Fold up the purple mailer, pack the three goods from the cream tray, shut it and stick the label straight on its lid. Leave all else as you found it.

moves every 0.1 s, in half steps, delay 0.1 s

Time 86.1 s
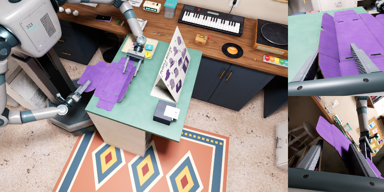C559 R401784446552500586560429463067e291754365 L478775453466539414407497536075e462708574

R536456475
R556456459
R553466459
hold
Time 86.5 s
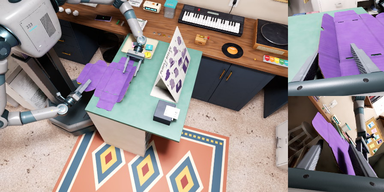C559 R405778444552500586560429464066e293753361 L478775453466538414407497536075e462708574

hold
hold
hold
hold
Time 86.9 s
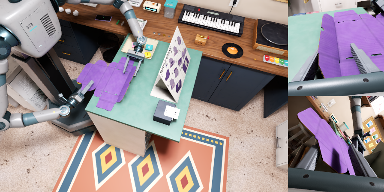C559 R410776440552500586560429464066e297753359 L478775453466538414407497536075e462708574

hold
R497470497497498503494
R496444496494496503484
R507424493490496505500
R518422492489496506485
R529426489488498508500e554448419
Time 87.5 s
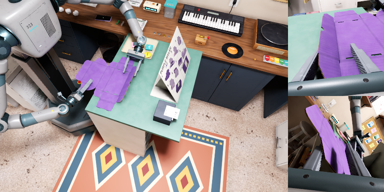C559 R410770440551503586562429466051e298749354 L478775453466538414407497536075e462708574

R536434487488500508484e564446420
R540442485485500508500e571444424
R542454486485500508479e572448435
R528472490489498506500e552464458
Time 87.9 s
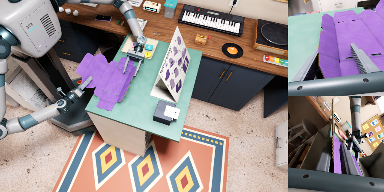C559 R414760438549511586566430472021e306741341 L478775453466538414407497536075e462708574

R512492495e526482480 L494512500502500491500
L489510503501498487500
L482508508498498482489
L475506510496498478500
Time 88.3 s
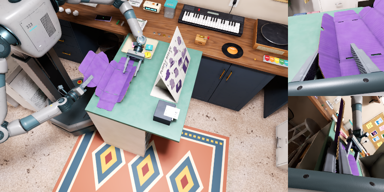C559 R417757437547516587568431476003e312737337 L478775453467539414406498535076e462708574

L465508512496500478482
L460510515496500478500
R506504500 L462512512496500480500
L469512510498502485483
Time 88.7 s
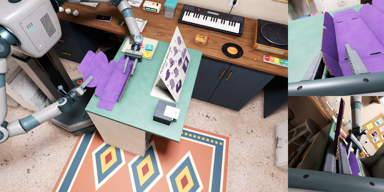C559 R416757437546516587568431476003e312737337 L475774454472539412406509534048e459708579

L474514508
hold
hold
R518494495499506507522 L489512503503502500496
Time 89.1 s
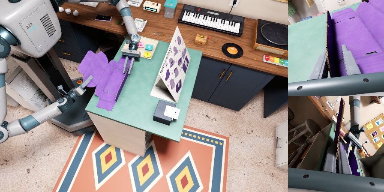C559 R416757437546516587568431476003e312737337 L473774455475539411407515533030e457708582

R535480488501508520500
R551466482503508535537
R564458477507508544500
R569458474508506548524
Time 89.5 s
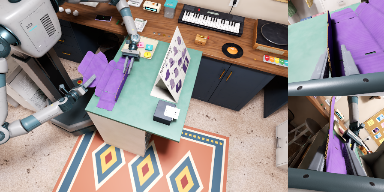C559 R420755436547519586573437474051e317734334 L472775455474539411407515534027e456708582

R576464472508506551500
R578470470508506551524
R582478469505506551500 L492512503503500497500
R585486469505504551523
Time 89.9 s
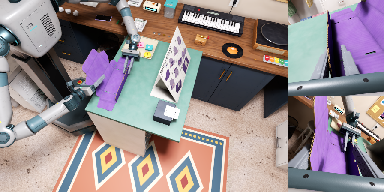C559 R431749432543527586586459469102e331727328 L472775455474538411407515534027e456708582

R586494467503504551500
R581504470504504552500
R571514472503504551503
R553514480502502542500
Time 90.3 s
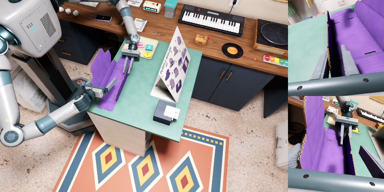C559 R444748427536535586593485467125e346722327 L472775455475538411407516533027e456708582

R533510487500502527500
hold
hold
hold
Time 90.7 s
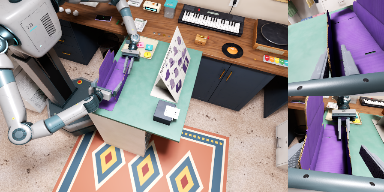C559 R451750424530540587594503466128e355720328 L472775455475538411407516533026e456708582

R499498499
hold
R500514503500498500500
R503540508500496500500e512516514
R504566514500494500500
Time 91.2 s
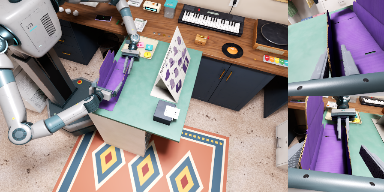C559 R451751424530541586594503466128e355720328 L472775455475538411407516533026e456708582

R505582518500494500500
R502588518499494499500
R499590516497496494500
R496584510497498492500
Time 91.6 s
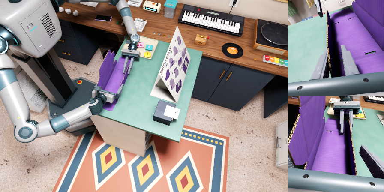C559 R452763427526541588595504470128e357725332 L472775455475538411407516533027e456708582

R496570507
R497550503
hold
R500512500
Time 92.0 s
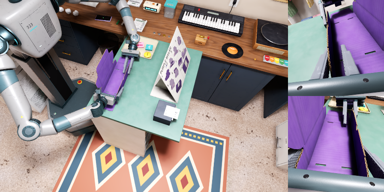C559 R451773428527540587596501470128e356731336 L472775455475538411407516533027e456708582

hold
R500502500
hold
R500500500500500500495
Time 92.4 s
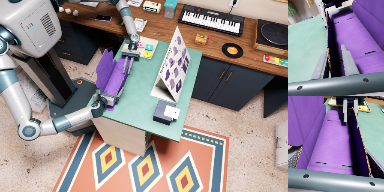C559 R451774428527541587595500470128e356731337 L472775455475538411407516533027e456708582

hold
R500498500500500500495
hold
R500498500500500500495
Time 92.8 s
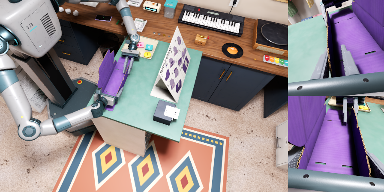C559 R451774428527541587595500470120e356732337 L472775455475538411407516533027e456708582

hold
R500498500500500500495
hold
hold
R499498501500500500504 L493496505508498510524
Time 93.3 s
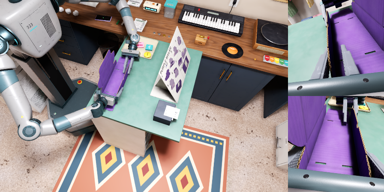C559 R451774428527541587595500470119e356732337 L472775455475538411407516533027e456708582

R497498497 L492484512509494517534
R496498483 L489486525511494521500
R490498467 L499486537508494518500
R482498454 L505490545506498514500
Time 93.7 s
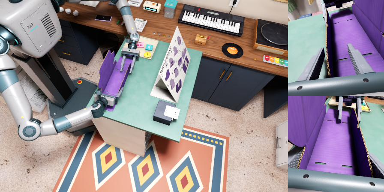C559 R451774427527541587595500470119e356731337 L472773457475540412405507530061e456706584

R482498451 L505496551505500512540
R487498461 L493500556509500508540
L475502558514500502538
L461504562517500496500
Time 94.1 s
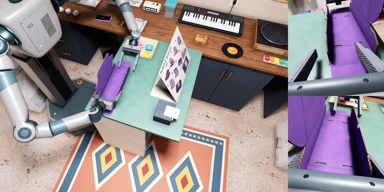C559 R449774420527541587595500470119e352730334 L472773465473541413405500530102e455702588

L456504555518500495500
L462504527
L470504492e510488495
L477502463
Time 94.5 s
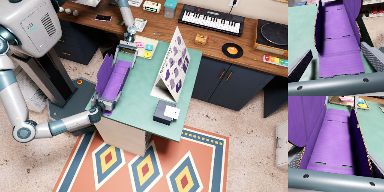C559 R449774420527541587595500470119e351730334 L466773473474549417404500530128e452696594

L479502452
L484502461
hold
hold
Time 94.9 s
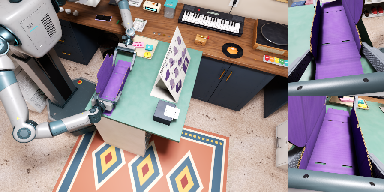C559 R449774419527541587595500470119e351730334 L464774466474550417405499530128e455696591

hold
hold
L499498499500500500460
L499498499500500500460
L499498499500500500460
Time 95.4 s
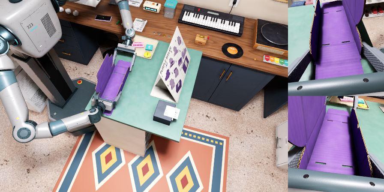C559 R449774420527541587595500470119e351730334 L463774466474550417405500530128e455697590

L499498501500500500490
L499498501500500500490
L497498500500500500490
L497498500500500500490
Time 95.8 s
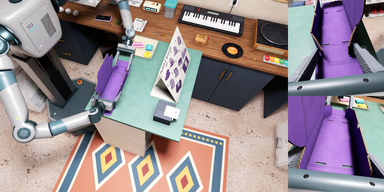C559 R449774420527541587595500470119e351730334 L463774466474550417405499530078e455697590

L499498499500500500490
L499498499500500500476
hold
hold
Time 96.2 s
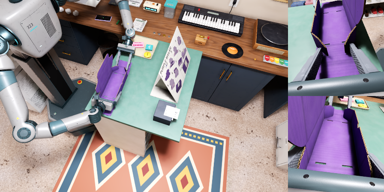C559 R449774419527541587595500470119e351730334 L463774466474550417405499530067e455697590

hold
L495498490500500497491
L490498478
L485498460500500500494
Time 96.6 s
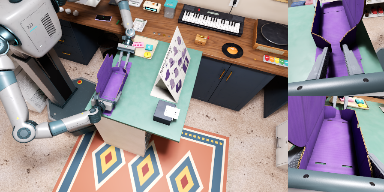C559 R449774419527541587595500470119e351730334 L463774466474550417405499530036e455697590

L480498444
L478498437
L475498435500500500500
L480498442500500500527
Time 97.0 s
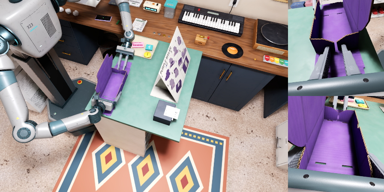C559 R449774419527541587595500470119e351730334 L461774459474550417405499530029e458698585

L481498453
L488498468500500500540
L491498483500500500523
hold
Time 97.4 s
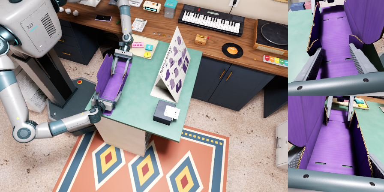C559 R449774419527541587595500470119e351730334 L459774451473550417405499530070e462699580

hold
hold
L499498499
L499498499499500499490
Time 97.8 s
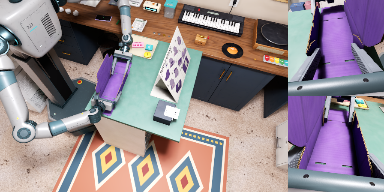C559 R449774419527541587595500470119e351730334 L458774450474550417405499530080e462699579

L499498499499500499490
L499498499501500499490
L499498499501500499490
L497498500500500500490
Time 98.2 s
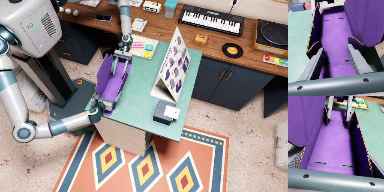C559 R449774420527541587595500470119e351730334 L458774450474549417405500530059e462700579

L497498500500500500490
L497498500500500500492
hold
hold
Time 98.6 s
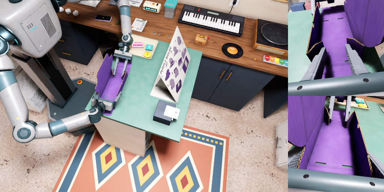C559 R449774420527541587595500470119e351730334 L458774450474550417405500530042e463699579

hold
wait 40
L497484500500500500490
L499458501500500500490
L500430503500500500490e510450509
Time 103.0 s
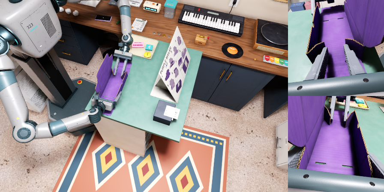C559 R449774420527541587595500470119e351730334 L458774450474550417405500530036e463699579

L500408506500500500490e511434515
L500414506500500500470e508440515
L499440504e505462510
Le502484504
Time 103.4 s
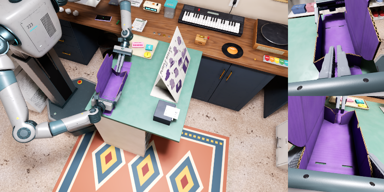C559 R449774420527541587595500470119e351730334 L459762451474550417405500530000e464690581

hold
hold
hold
hold
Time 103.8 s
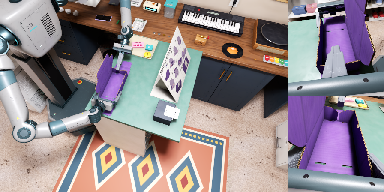C559 R449774420527541587595500470119e351730334 L459759451474550417405499530000e464688582

hold
hold
R497498500500500500515 L505496521506492511500
R497498500500500500506 L512492540512484522500
L517488559519476533500
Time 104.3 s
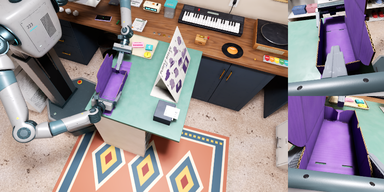C559 R449774420527541587595500470128e351730334 L459759451474550418404498529000e464688582

R497498500500500500495 L518488564520472537500
L518488567521472540500
R499498499500500500495 L518488567522472541500
L519490566522472541500
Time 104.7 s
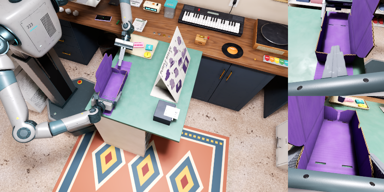C559 R449774420527541587595500470122e351730334 L462757461475554419404479515000e461682589

R500498500500500500495 L518492564523472540500e482462529
L518498564522470539500e482466526
R499498501500500500495 L517504561522468539500
R497498500 L517512559520468537500
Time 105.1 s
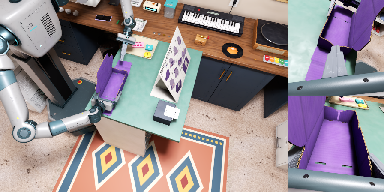C559 R449774420527541587595500470120e351730334 L465756471475558422410457497000e457677594

L516516554520468537500
R497498500503500497504 L516520554520468537500
R499496499506500497500 L514524556520468537500
R497494497508500497500 L516524554520466537500
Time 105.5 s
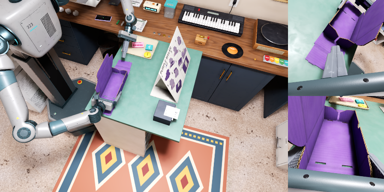C559 R449774420527541587595500470120e351730334 L468759480477561424422442477000e454674598

R497494497508500497500 L514526553522466536500
R497494497508500497500 L512530549522466536500
R499494499508500497500 L511534542522466536500
R499494499508500497500 L509542535522466536500
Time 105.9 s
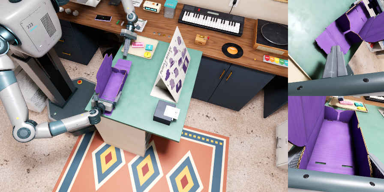C559 R449774419528537589595500470119e350732335 L470763488478565427441431457000e452673600

R499494499510500495500 L507548525520466534500
R499496499508500497500 L502556518520464534500
L500556508520466532500
L494542492514474523500
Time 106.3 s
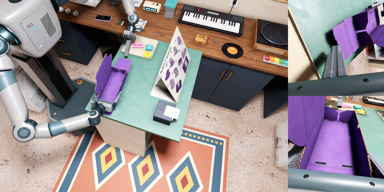C559 R449773419528533590595500470119e350733336 L472770493478568430464428441000e453673599

L490524469
L484508456
L482496449503498500500
L485478457506500500500e521494476
